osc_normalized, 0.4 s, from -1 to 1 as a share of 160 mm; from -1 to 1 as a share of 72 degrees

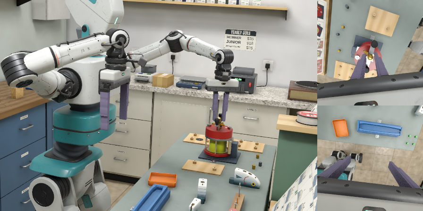R 320 -340 271, 0 0 -100, 0 -100 0, 128. L 550 217 179, 0 0 -100, -90 -44 0, 27. Base. Camera 877 -1585 654, -31 92 -23, 94 33 5

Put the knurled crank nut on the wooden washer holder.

[0.000, 0.000, 0.000, 0.000, 0.000, 0.000, -1.00, 0.000, -0.002, 0.001, 0.000, 0.000, -0.507, 0.58, 0.000, 0.000, 0.000]
